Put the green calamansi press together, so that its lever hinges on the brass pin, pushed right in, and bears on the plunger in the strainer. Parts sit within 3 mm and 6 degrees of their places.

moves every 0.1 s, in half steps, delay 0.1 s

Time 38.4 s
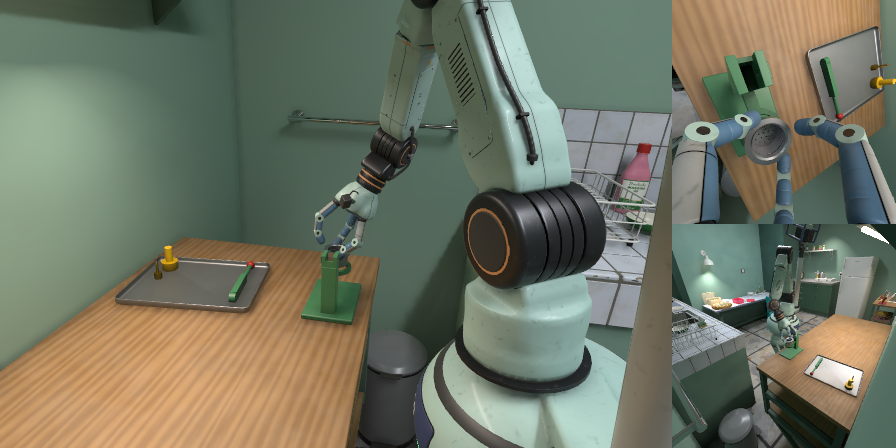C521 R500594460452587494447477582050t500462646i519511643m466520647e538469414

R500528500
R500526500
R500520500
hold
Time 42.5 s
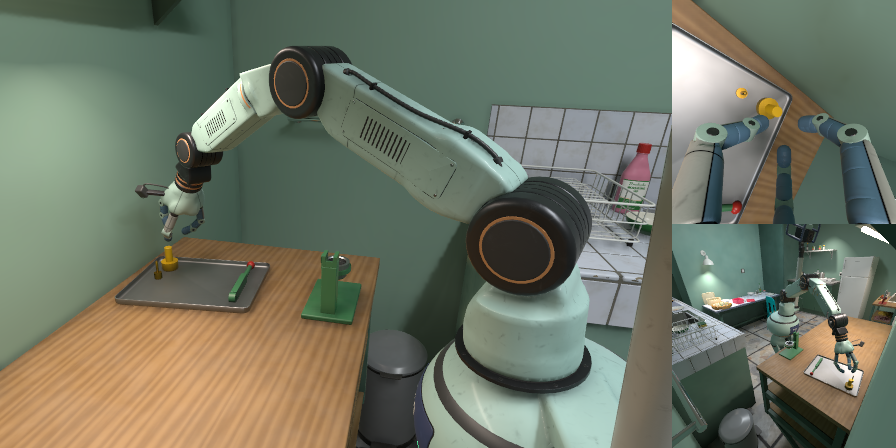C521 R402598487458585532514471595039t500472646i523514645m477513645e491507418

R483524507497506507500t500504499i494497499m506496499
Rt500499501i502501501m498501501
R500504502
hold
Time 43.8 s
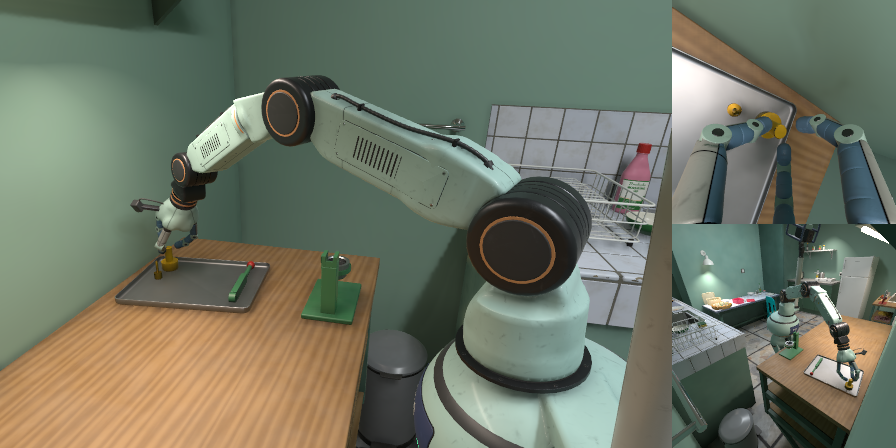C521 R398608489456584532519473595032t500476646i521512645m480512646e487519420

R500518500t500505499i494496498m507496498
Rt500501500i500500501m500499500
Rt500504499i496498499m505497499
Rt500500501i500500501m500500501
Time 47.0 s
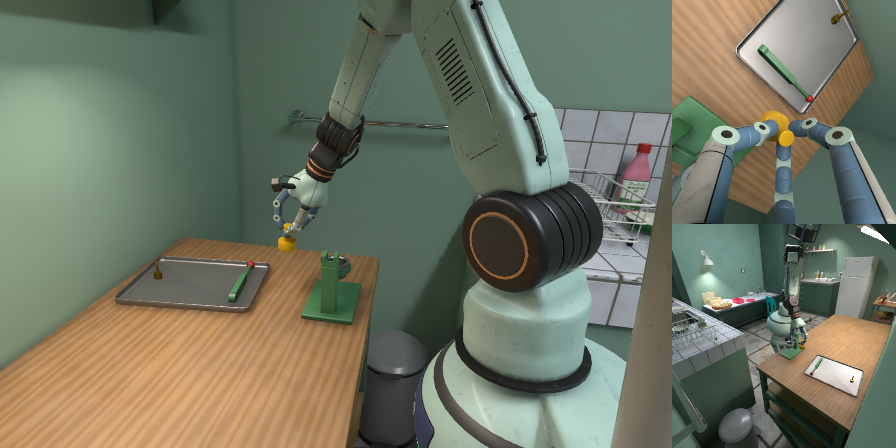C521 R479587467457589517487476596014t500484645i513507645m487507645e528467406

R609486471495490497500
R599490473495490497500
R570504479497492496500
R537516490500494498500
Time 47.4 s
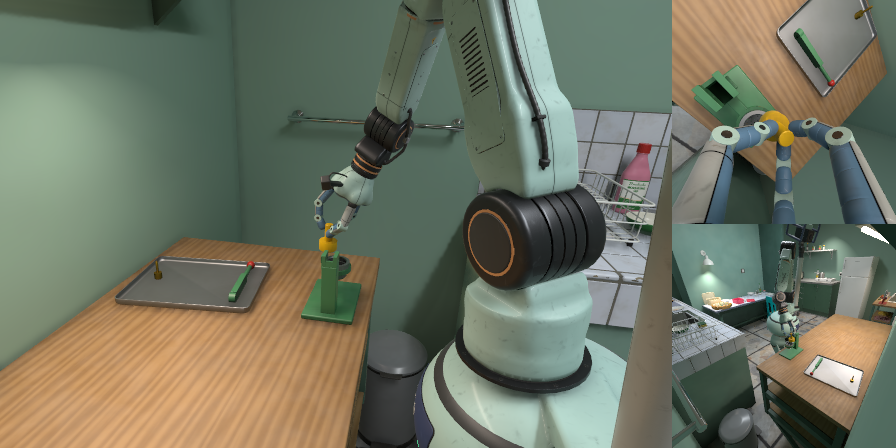C521 R501584461457590512480478595014t500484645i513507645m487507645e539462401

R516516498
hold
R500500500498500498500t500509496i492496497m511491493
hold
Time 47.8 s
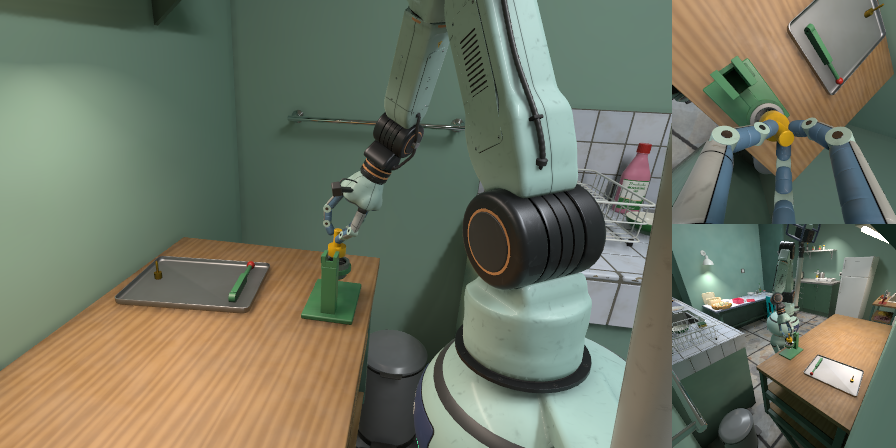C521 R504587461458590511478478595014t500484645i513507645m487507645e540462402

hold
hold
R502508500500500498500
R502516500499500496500
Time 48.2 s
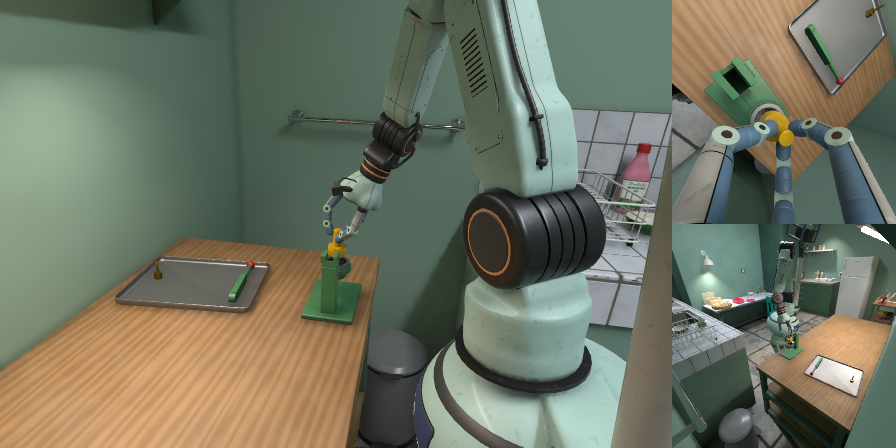C521 R504587461458590510478479595014t500484645i513507645m487507645e540462402

R500520500
R500522500
R502532500
R500538500
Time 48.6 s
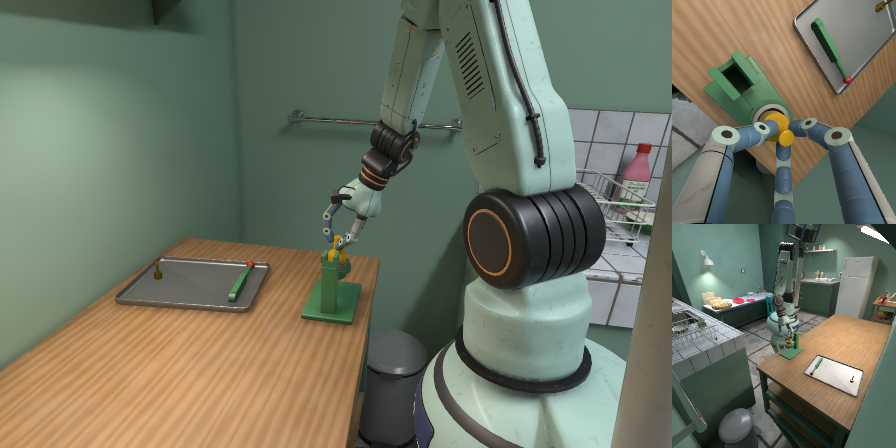C521 R504592461459591510477479595014t500484645i513507645m487507645e539463405

R500534500
R500522500
R500512500
Ri493495496m511491493
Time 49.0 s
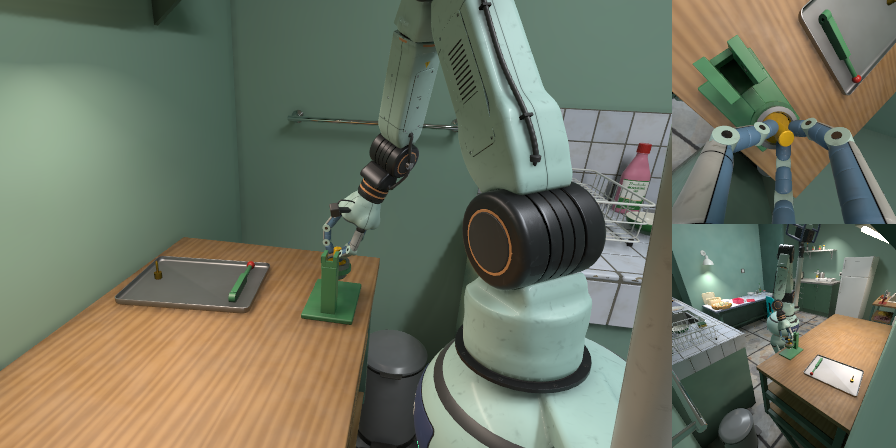C521 R504598461459591510477479595014t500484645i513507645m487507645e537467410

hold
hold
Rt500505498i496498498m505495497
Rt500501500i500501500m500500501
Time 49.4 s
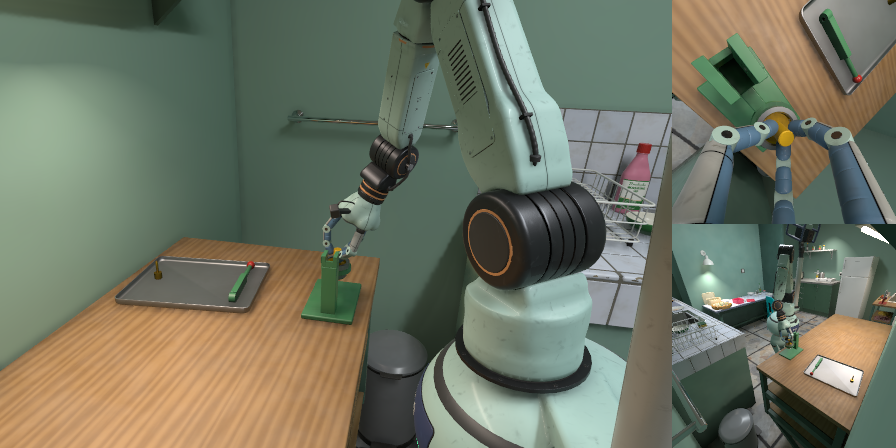C521 R504598461459591510477479595014t500484646i513507645m487507645e537467411

Rt500498500i502501500m498501500
Rt500496500i504502500m497502500
Rt500492499i508504500m493504499
Rt500492500i507504501m493505500
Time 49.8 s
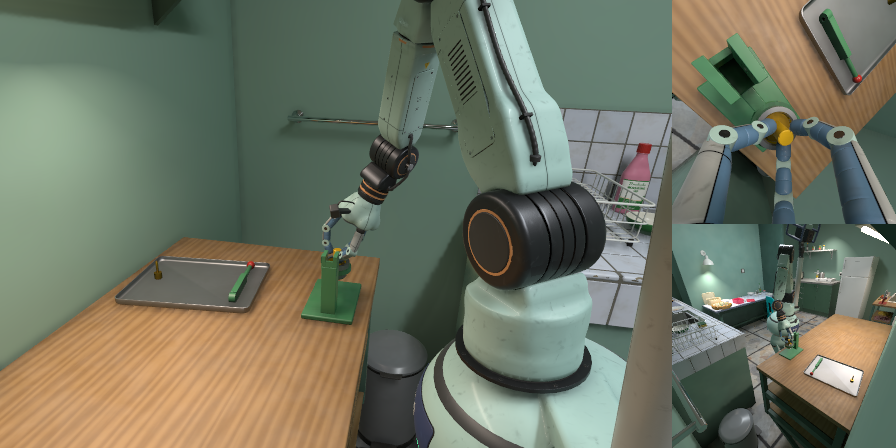C521 R504598461459591510477479595020t500481646i515509645m484508646e537467411

Rt500495501m494504501
Ri503502501
hold
hold
R500486500504496499500
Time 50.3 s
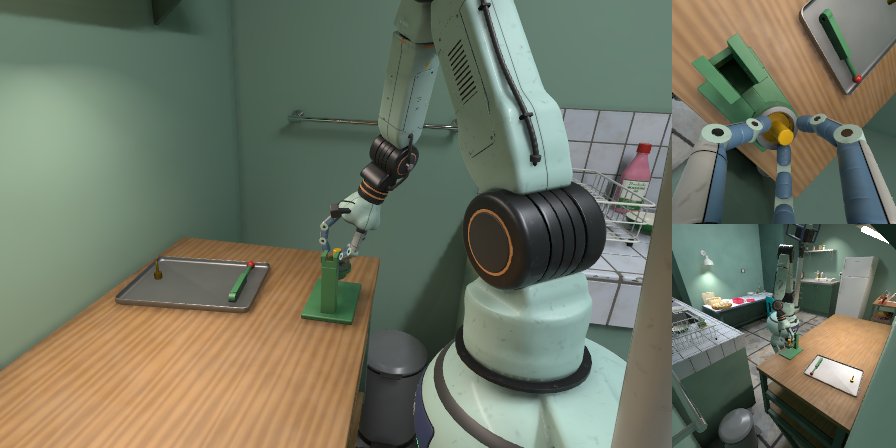C521 R504598461459591510477479595034t500475646i522512646m478512646e537467411

R500468498508490497500t500499500
R498444498511482494500
R490432500517474493500t500499500i501501500
R462446506525464490500
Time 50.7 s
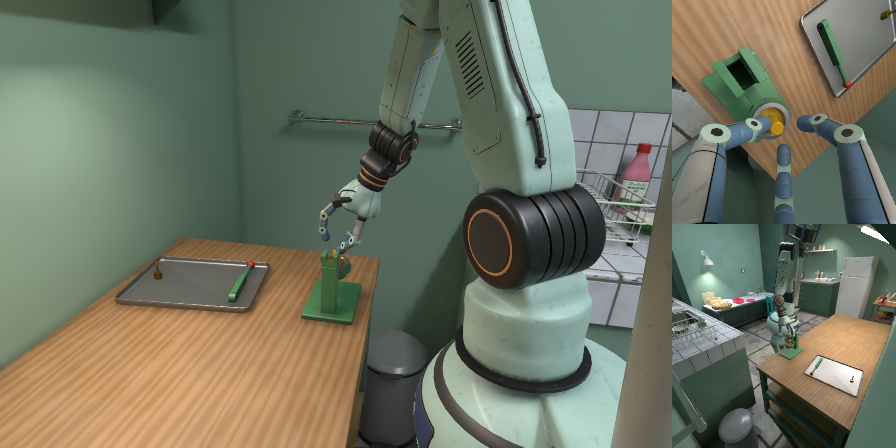C521 R504589461461591513467473591035t500474646i522513646m478513646e538463404

R433474510528456486500t500499500i501501500m499501500
R409512514526458486500
R396542518524460486500t500499500i501501500m498501500
R392556519522460482500
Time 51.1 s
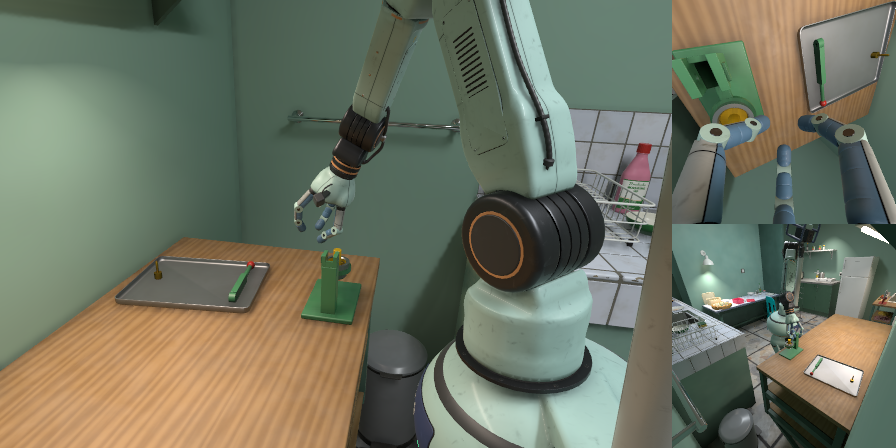C521 R488587463465592519439462569037t500473647i523514647m477513646e534462399

R394556518515458479500t500499500
R397552516506454475500i501500500
R403548515497454468500t500499500
R412544518493454467500i501500500
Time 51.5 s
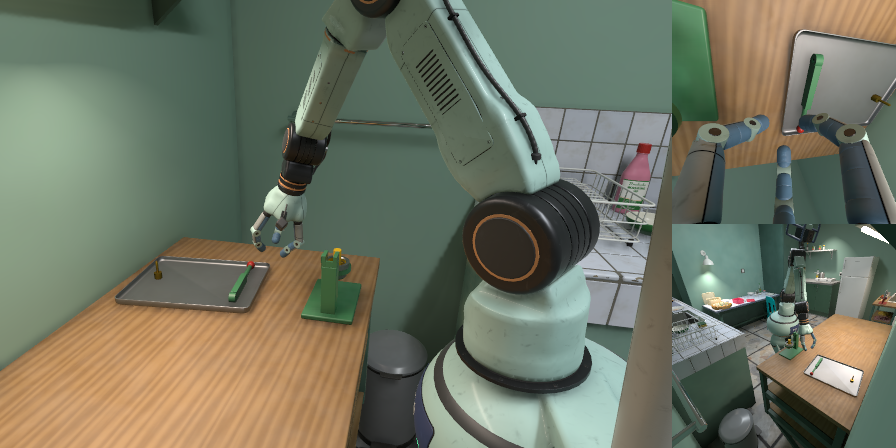C521 R466598466475595517414470542040t500472647i524514647m476514647e518473408

R420542516489456467500
R435538512488462474500
R449534510489466479500
R469528507492476487500
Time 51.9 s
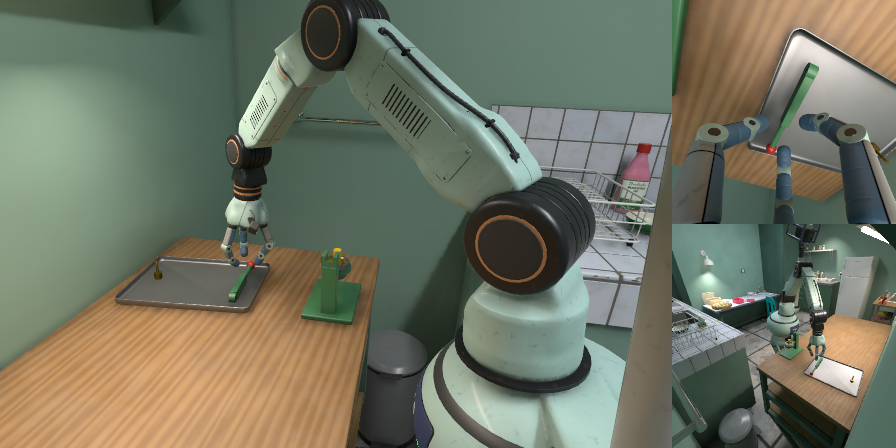C521 R450607469495600504401494514040t500472647i525514647m476514647e503490416

R486522502495486493500
R496512501497492496500
R500504500
hold
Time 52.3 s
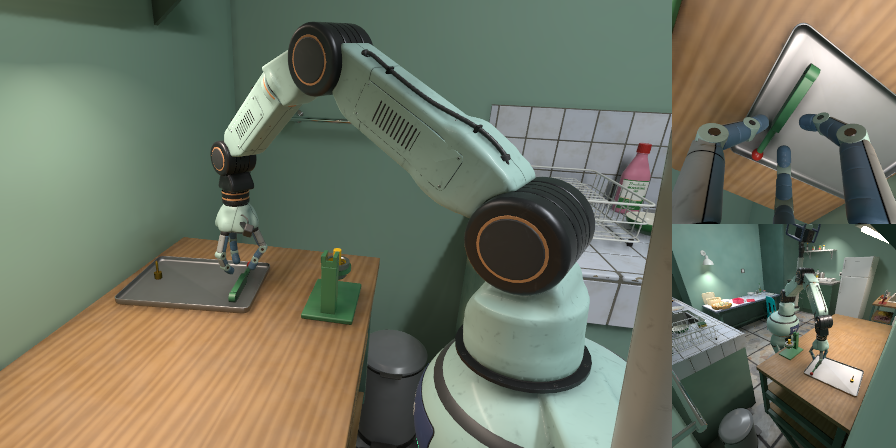C521 R447611469500600500400500504040t500472647i525514647m476514647e498499419

R500500500
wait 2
R498512500
R496522499t500501500i499500500m501500500
R496524499t500504499i495497498m505497498
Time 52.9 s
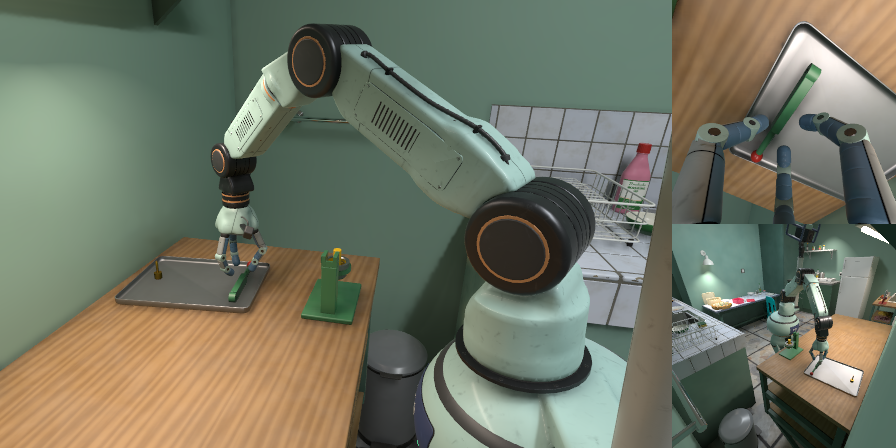C521 R447613469500600500400500504040t500472647i525514647m476514647e498500420

R498522500500502500500t500504500i496498500m503498500
R500522500t500503499i496498499m504498499
R500520500t500502501i498499501m501499501
R500520500t500502499i497498499m503499499
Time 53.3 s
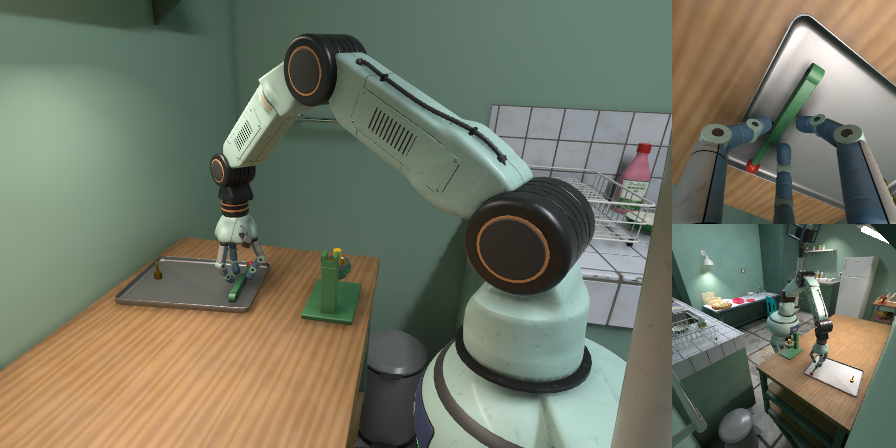C521 R446617469500600500400500505032t500476646i521512646m479512646e496503421

R500520500t500501501i500500501m500500501
R500512500t500503499i496497499m504498499
Rt500499501i501500501m499501501
Rt500500501m499500500
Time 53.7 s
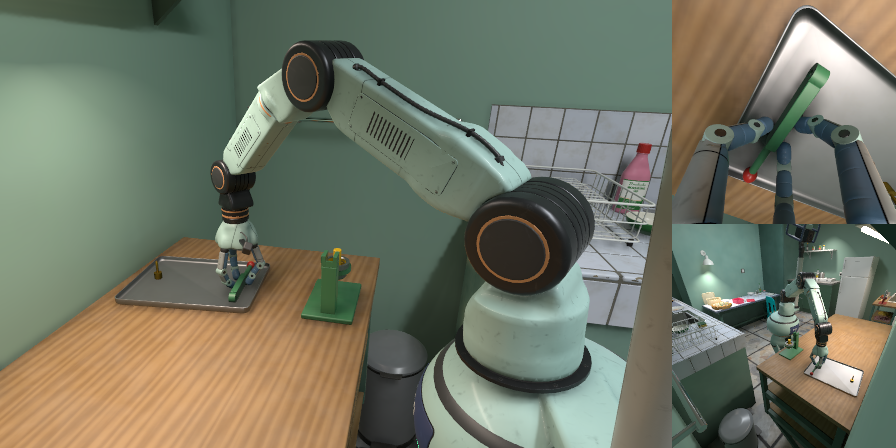C521 R446621469500600500400500505027t500478646i518510646m482511646e495505421

Rt500499501m498501501
Rt500506500i495497500m504497500
Rt500513499i490494500m510494500
Rm510494500
Rt500504497i494497496m505497497
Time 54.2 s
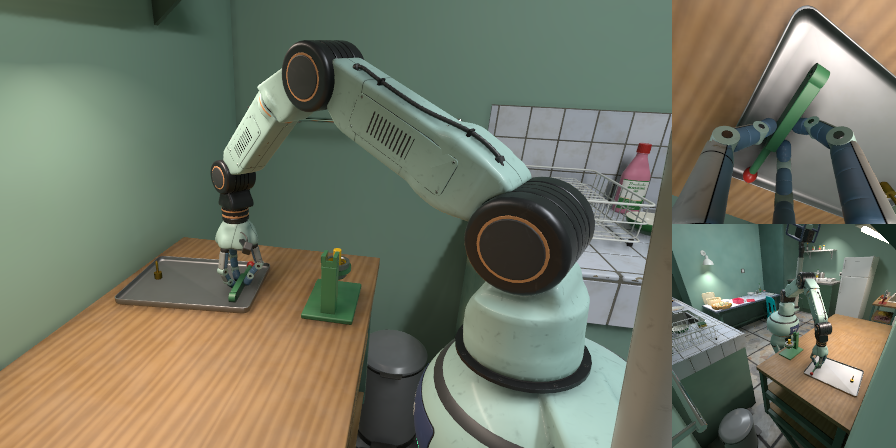C521 R446621469500600500400500505019t500483648i515509648m485509647e495505421

R500502500t500510493i488492491m510492492
Rt500516490i483487486m516488487
Rt500517491i487488490m514489490
Rt500519490i491488493m510489492
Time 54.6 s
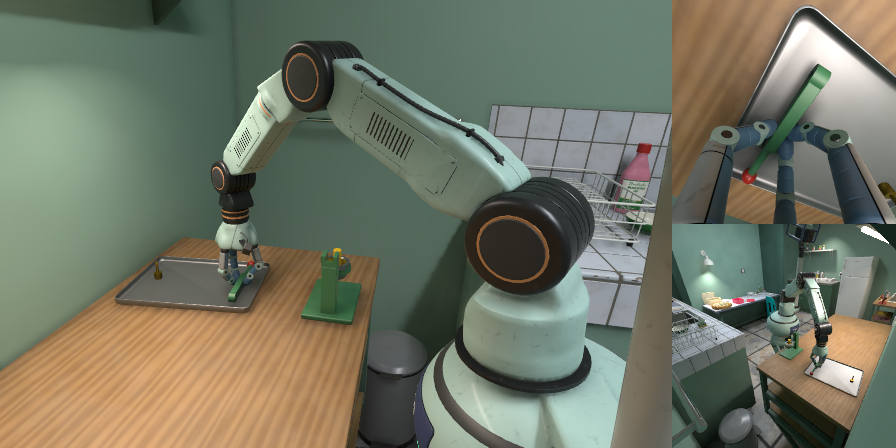C521 R446621469500600500400500505009t500483646i506508642m493508643e495505421

Ri494488494m507489494
Rt500518491i494487494m507488494
hold
R500496500i495486494m506487494
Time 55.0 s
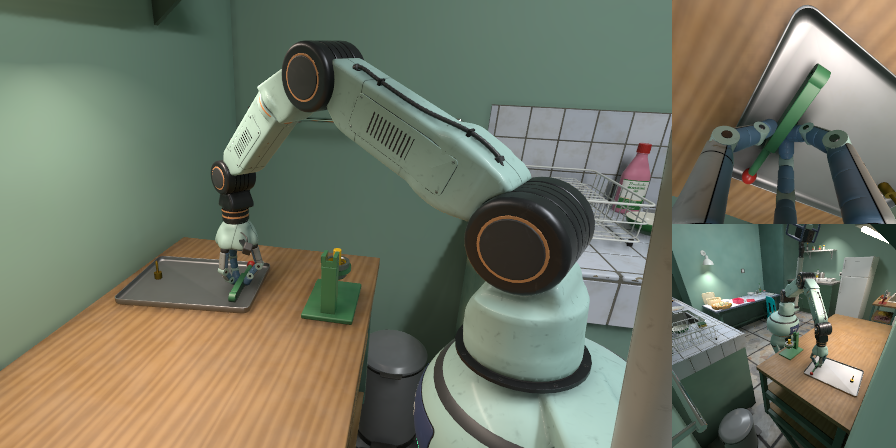C521 R446621469500600500400500505008t500483646i506507643m493507643e495505421

R502478500500500502500
R508456499501502504500
R533438493501504506500t500519490i496486494m505487494
R565428486499504508500
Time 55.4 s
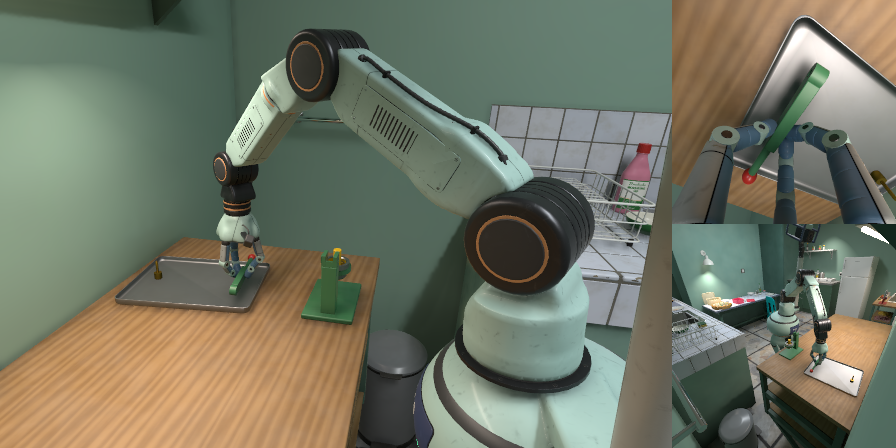C521 R448615469498600501400498506008t500483646i506507643m493507643e497501420

R590426482500506510500t500518491i488490491m512490491
R602434480502506510500
R604438480501506508500
R604438480499506506500
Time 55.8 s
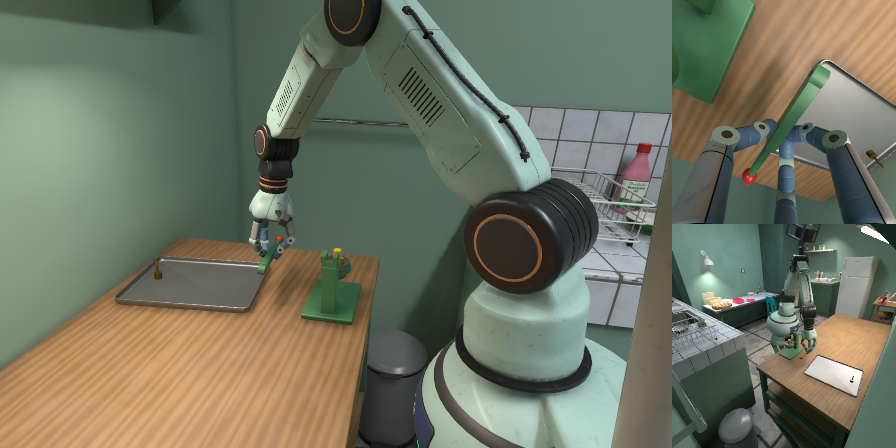C521 R468600465490599502401490510008t500483646i506508643m494508643e511482414

R604438480499506508500
R604438480499506508500
R602440480499504508500
R592448482499504506500
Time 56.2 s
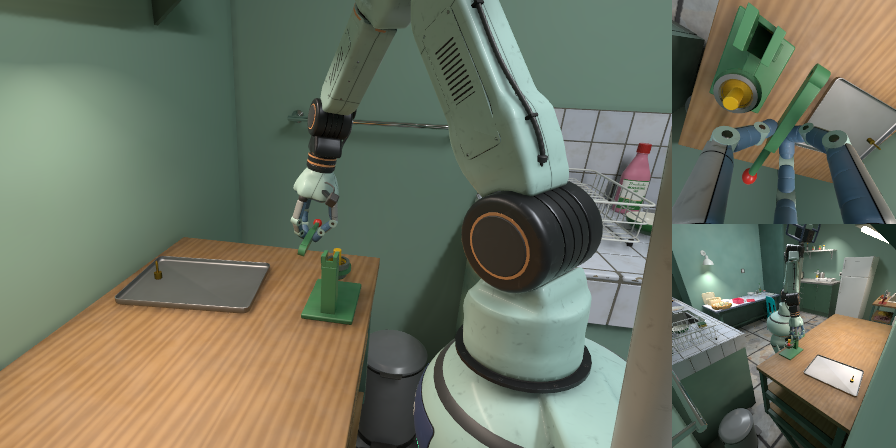C521 R490586461483599503402483514008t500483646i506508643m494508643e528467405

R567472488501504504500
R541496492501504504500
R518506497
hold
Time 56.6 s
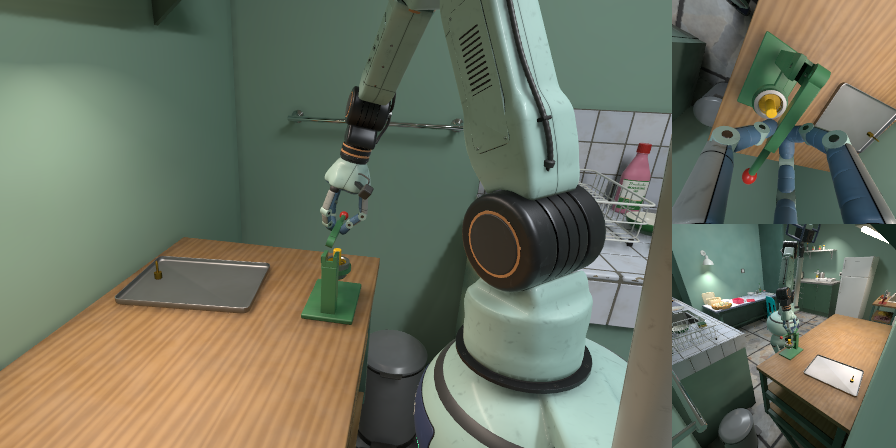C521 R503582459479598504404479517008t500483646i506508643m494508643e537461397

hold
hold
hold
R500506502498498500500
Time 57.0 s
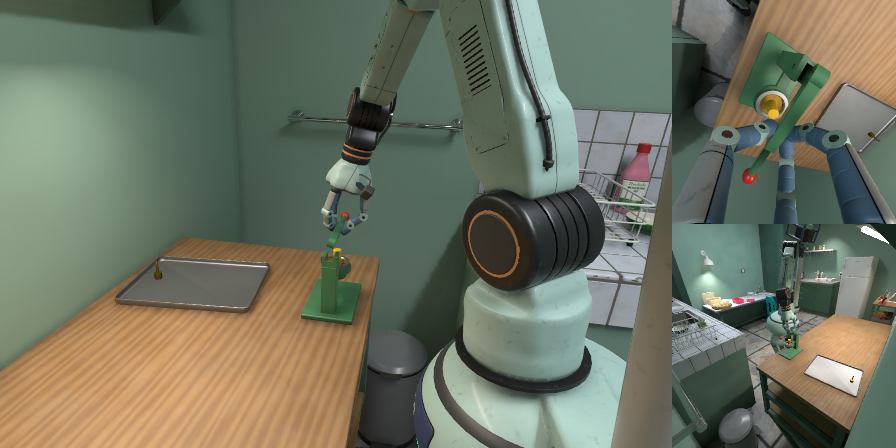C521 R503582459479598504404479517008t500483646i506508643m494508643e537461398

R499512504498496502500i490488491m511489491
R499516504
R500516502
R502510500498500498500
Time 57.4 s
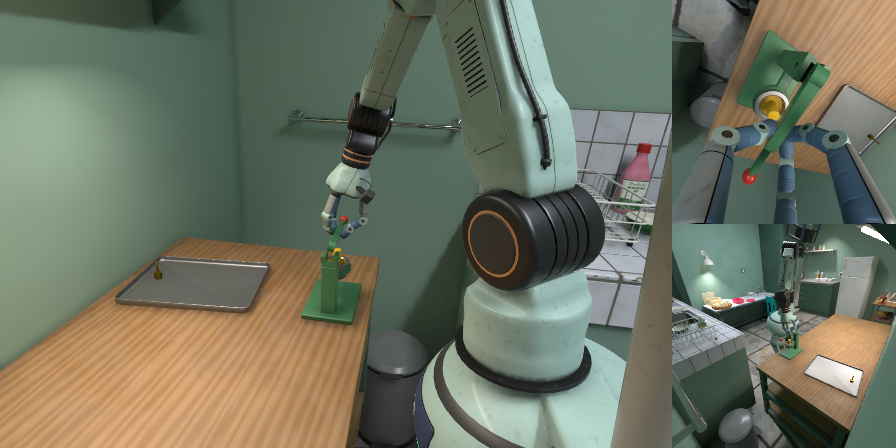C521 R503585460478598503404478515008t500483646i506508643m494508643e536462400

R504502499499500494500
R504500499499500492500
R502500498499500492500
R500502498498500488500
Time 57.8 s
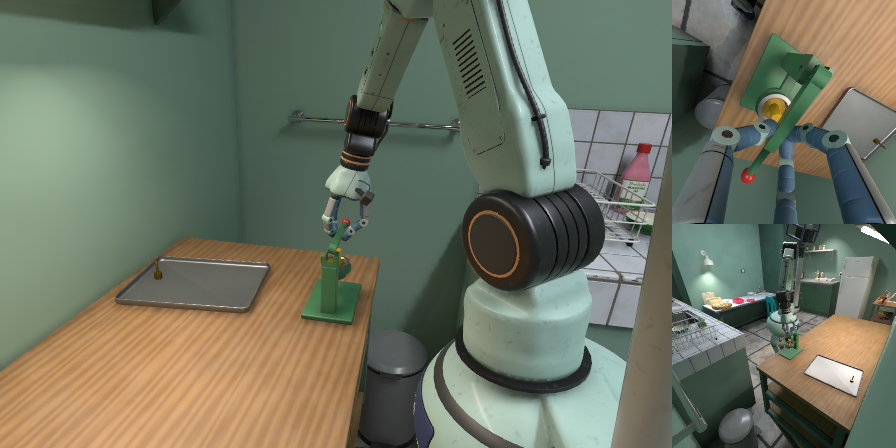C521 R504586459483598501403483516008t500483646i505508643m493507643e535463401

R498504500495500483500
R494506501494500477500
R494506501496500474500
R494506501497500480500
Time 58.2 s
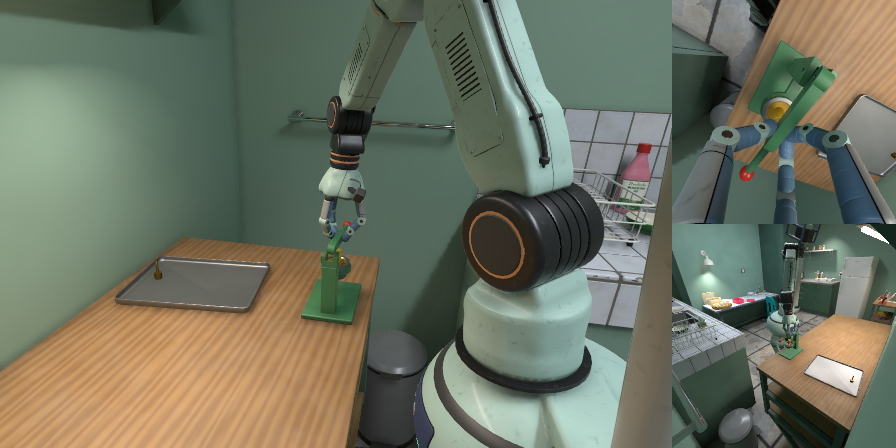C521 R503587459497600499401497516008t500483646i505508642m493507643e532464403

R494508501498500486500
hold
hold
hold
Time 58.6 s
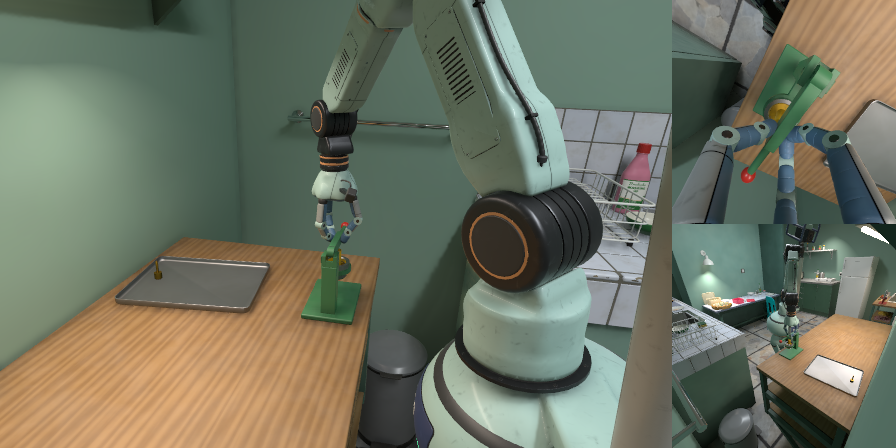C521 R502588460505600498401505516008t500483646i505508642m494507643e528467405

hold
hold
R498508500502498498500i491487492
R498514500
R498516500502498498500
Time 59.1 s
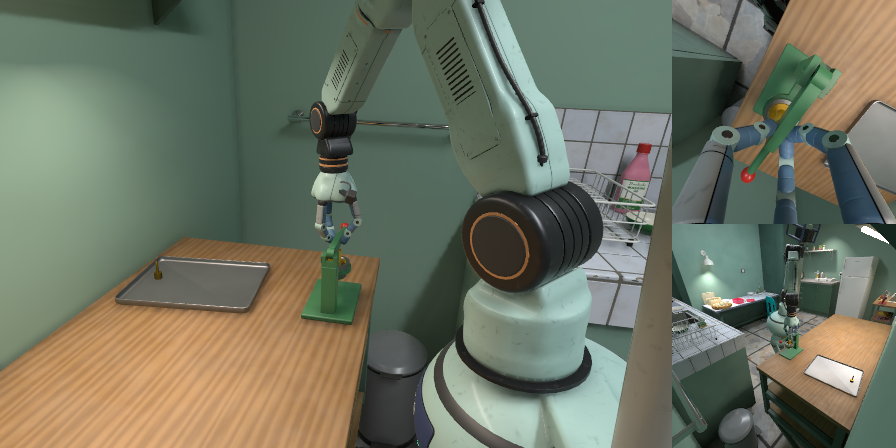C521 R502589460506600498401506515008t500483646i505508643m494507643e528467405

R500512500
R500506498
hold
R500500500
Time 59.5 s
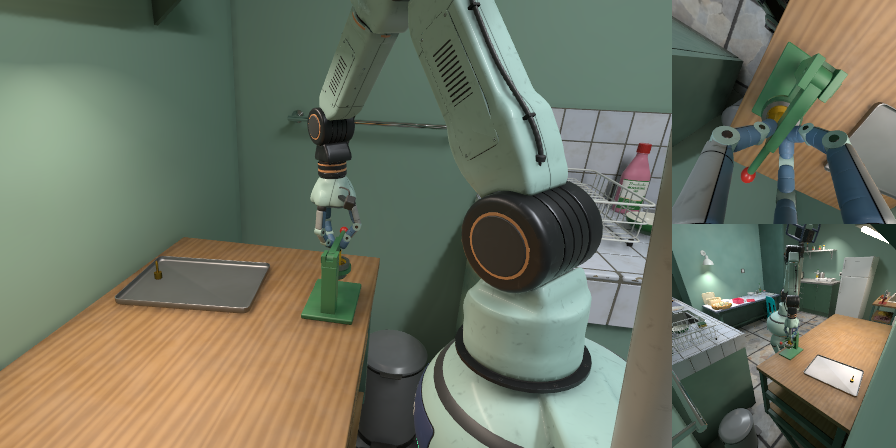C521 R502591459507600499401507515008t500483646i505508643m494507643e527468406

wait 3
R498500500t500513494i492492494m508492494
Rt500505498i498496498m503497498
Rt500499500i501500500m499500500
Rt500497500i503502500m497502500
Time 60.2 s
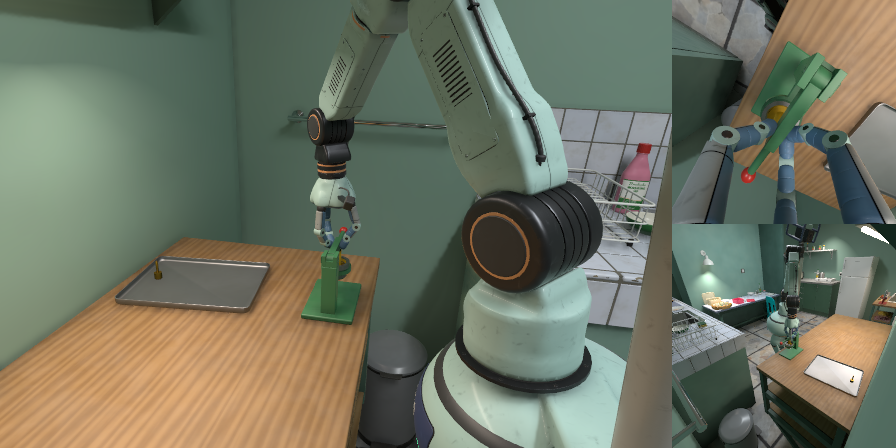C521 R502592460507600499401507515009t500483647i506508643m493507643e527468406

Rt500495499i504502500m496502500
Rt500493499i512504502m489504502
Rt500495500i513504503m488504503
Ri510503503
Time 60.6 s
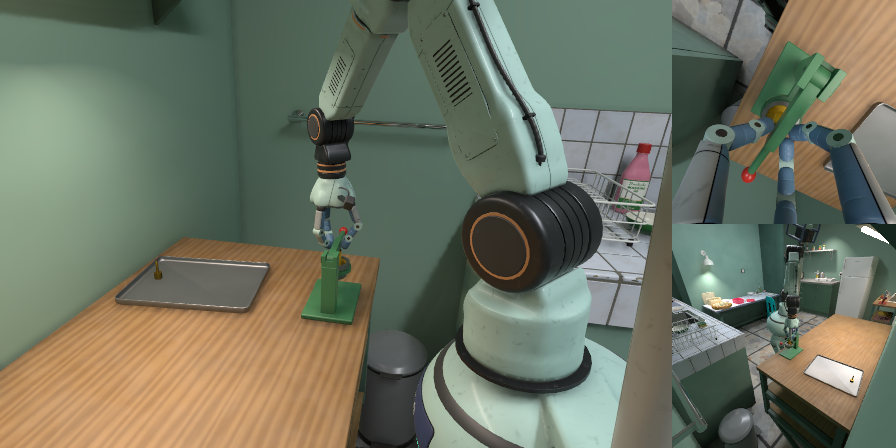C521 R502591460507600499401507515019t500477646i511510643m489510643e527468406

Rt500500501m495501502
Ri503500501
Rm499500501
hold
Rm499500500
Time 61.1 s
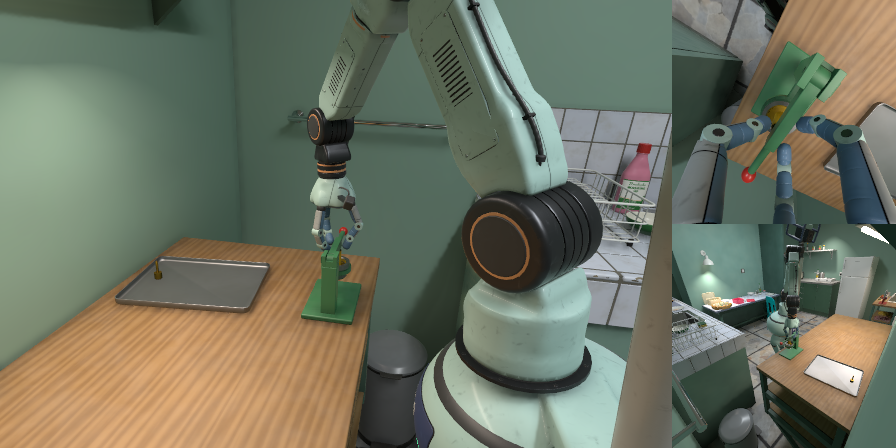C521 R502591460507600499401507515034t500475647i521512646m479513647e527468406

R500498500
R500488500502506502500
R500476500503512504500
R500460500505522507500
R496448501508532513500
